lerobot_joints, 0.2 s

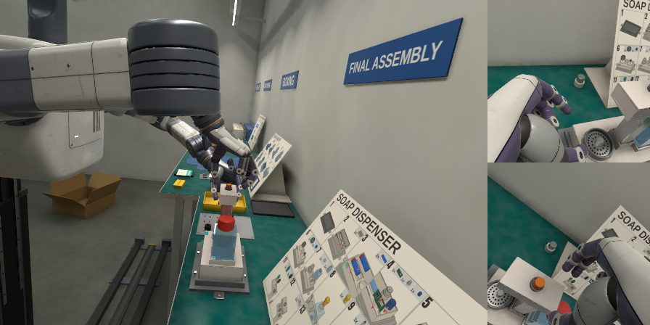R joints 100 24 -95 121 -119 89 -82, 474 -8 242, 0 1 -100, 100 1 0, 54, tips 15 13 124, 24 81 125, 6 82 125, -10 40 66, -21 39 60. L joints 51 69 -74 127 41 -27 92, 473 125 150, 1 -74 -67, -100 -1 0, 28, tips 15 -17 124, 15 -76 125, 6 -44 74, -10 -40 66, -21 -39 60. Torso joints 689. Base. Camera 441 -680 447, 9 97 -22, 99 -6 12
{"right_j1.pos": 99.8, "right_j2.pos": 24.1, "right_j3.pos": -94.6, "right_j4.pos": 120.9, "right_j5.pos": -119.5, "right_j6.pos": 88.9, "right_j7.pos": -82.2, "right_grip.pos": 56, "right_thumb_x.pos": 15.0, "right_thumb_y.pos": 12.7, "right_thumb_z.pos": 124.2, "right_index_x.pos": 23.5, "right_index_y.pos": 81.0, "right_index_z.pos": 125.2, "right_middle_x.pos": 6.3, "right_middle_y.pos": 81.7, "right_middle_z.pos": 125.2, "right_ring_x.pos": -9.8, "right_ring_y.pos": 40.1, "right_ring_z.pos": 65.9, "right_little_x.pos": -21.2, "right_little_y.pos": 39.2, "right_little_z.pos": 59.6, "left_j1.pos": 50.6, "left_j2.pos": 68.7, "left_j3.pos": -73.8, "left_j4.pos": 126.6, "left_j5.pos": 40.7, "left_j6.pos": -26.9, "left_j7.pos": 92.1, "left_grip.pos": 29, "left_thumb_x.pos": 15.0, "left_thumb_y.pos": -17.5, "left_thumb_z.pos": 124.0, "left_index_x.pos": 15.4, "left_index_y.pos": -76.4, "left_index_z.pos": 125.1, "left_middle_x.pos": 6.0, "left_middle_y.pos": -43.6, "left_middle_z.pos": 74.2, "left_ring_x.pos": -10.0, "left_ring_y.pos": -40.1, "left_ring_z.pos": 65.8, "left_little_x.pos": -21.4, "left_little_y.pos": -38.8, "left_little_z.pos": 59.9, "t1.pos": 689.5, "forward.pos": 0.0, "left.pos": 0.0, "turn_left.pos": 0.0}

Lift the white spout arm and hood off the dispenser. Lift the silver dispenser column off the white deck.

{"right_j1.pos": 100.4, "right_j2.pos": 22.9, "right_j3.pos": -95.0, "right_j4.pos": 120.4, "right_j5.pos": -118.8, "right_j6.pos": 89.0, "right_j7.pos": -81.5, "right_grip.pos": 56, "right_thumb_x.pos": 14.4, "right_thumb_y.pos": 11.9, "right_thumb_z.pos": 124.1, "right_index_x.pos": 23.5, "right_index_y.pos": 81.3, "right_index_z.pos": 125.2, "right_middle_x.pos": 6.3, "right_middle_y.pos": 81.4, "right_middle_z.pos": 125.1, "right_ring_x.pos": -9.9, "right_ring_y.pos": 40.5, "right_ring_z.pos": 65.7, "right_little_x.pos": -20.8, "right_little_y.pos": 39.3, "right_little_z.pos": 59.5, "left_j1.pos": 50.5, "left_j2.pos": 68.6, "left_j3.pos": -73.8, "left_j4.pos": 126.6, "left_j5.pos": 40.4, "left_j6.pos": -27.0, "left_j7.pos": 92.3, "left_grip.pos": 29, "left_thumb_x.pos": 15.1, "left_thumb_y.pos": -17.2, "left_thumb_z.pos": 124.0, "left_index_x.pos": 15.4, "left_index_y.pos": -76.5, "left_index_z.pos": 125.1, "left_middle_x.pos": 6.1, "left_middle_y.pos": -43.6, "left_middle_z.pos": 74.5, "left_ring_x.pos": -10.0, "left_ring_y.pos": -40.8, "left_ring_z.pos": 65.7, "left_little_x.pos": -21.2, "left_little_y.pos": -38.9, "left_little_z.pos": 60.1, "t1.pos": 690.0, "forward.pos": 0.0, "left.pos": 0.0, "turn_left.pos": 0.0}
